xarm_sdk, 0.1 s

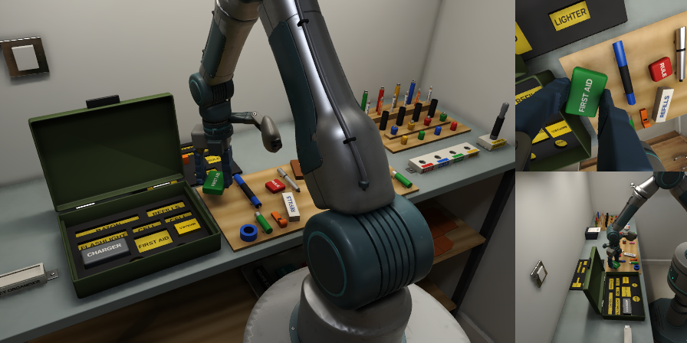R 547 -16 931, -6 -9 -99, -58 -81 10, 49. Base. Camera -265 309 1572, 73 -37 -57, -44 -90 2
arm.set_servo_cartesian([546.8, -16.3, 930.7, 174.1, -0.2, -35.8])
arm.set_gripper_position(466)
base.move(0.0, 0.0, 0.0)

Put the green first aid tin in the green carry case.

arm.set_servo_cartesian([522.5, 39.2, 952.4, 174.1, -0.2, -50.3])
arm.set_gripper_position(440)
base.move(0.0, -0.1, 0.0)
